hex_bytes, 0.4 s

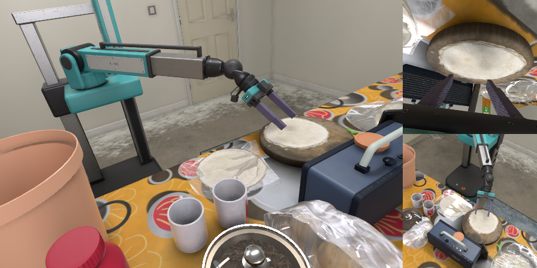R 252 408 749, 62 62 -49, 62 0 79, 84. Camera 1246, -6 50 87, 99 12 0

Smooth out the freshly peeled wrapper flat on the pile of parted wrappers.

79E5FF798A2B8969F14E8
